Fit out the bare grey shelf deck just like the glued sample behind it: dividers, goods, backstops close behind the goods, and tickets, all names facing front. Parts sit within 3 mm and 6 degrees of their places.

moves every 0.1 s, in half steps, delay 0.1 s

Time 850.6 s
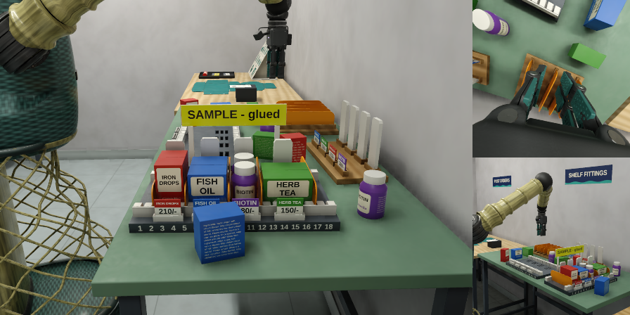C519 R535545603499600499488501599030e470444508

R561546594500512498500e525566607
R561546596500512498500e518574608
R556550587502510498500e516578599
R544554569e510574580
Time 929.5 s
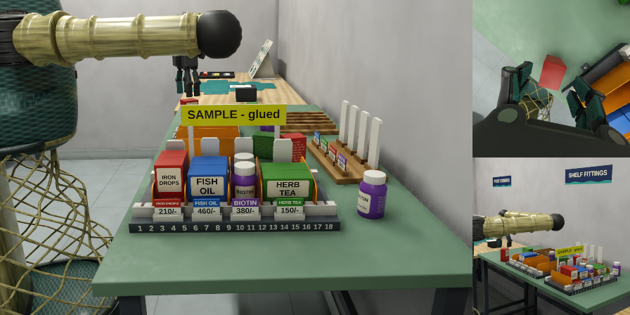C519 R454563613500600499551499414074e489507498

R502530500500498500500e500518500
R500532500e502520500
R500532502
R500520500
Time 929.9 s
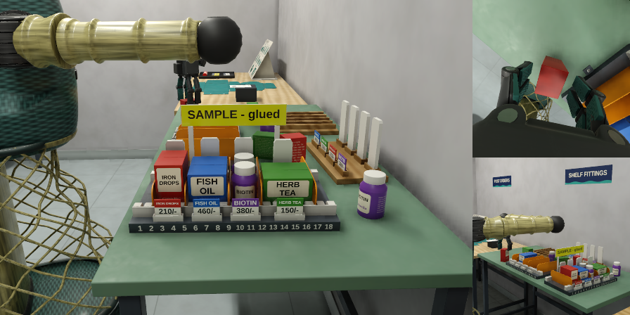C519 R455570613500600499552499415074e489511498

R498510500
hold
hold
R500498500500500500467
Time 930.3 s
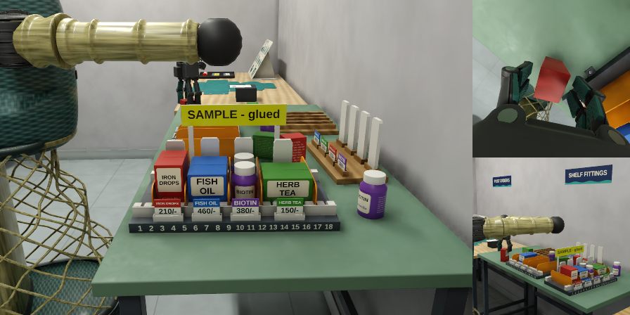C519 R455572613500600499552499415074e489512498

hold
hold
hold
hold
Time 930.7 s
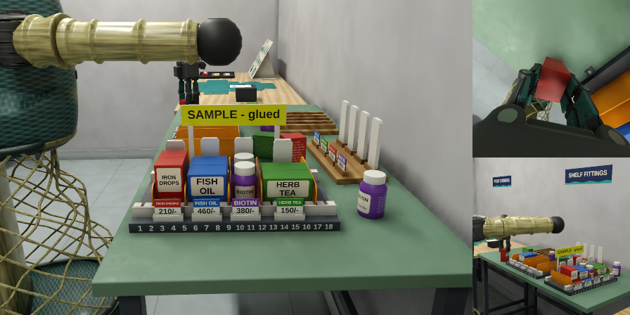C519 R455571613500600499552499415044e489512498

hold
R500480500500502500496e500494498
R501458496500506500500e501484496
R502446488500522500500e498472488
R503446480500542500500e497470479
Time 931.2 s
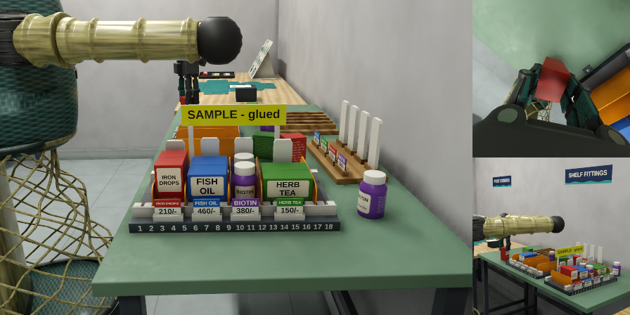C519 R455567613500600499550499414044e489510498

R506450471498560500500e497474467
R510452463498572500500e493468463
R510456459500576500500e490470456
R511458455500578500500e489472450
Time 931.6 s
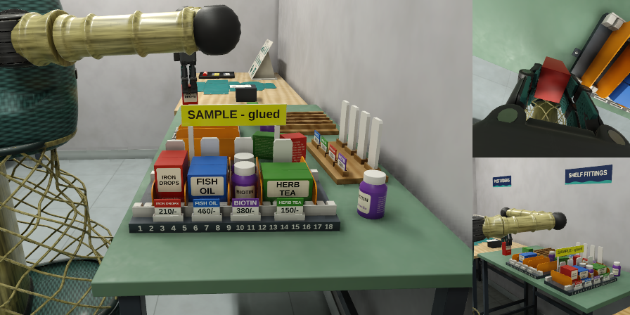C519 R456556607500600499511499401044e488504491

R511464453500576500500e489478452
R511466451498578500500e488476448
R512470449498580502500e484476443
R512472447500578500500e481478439
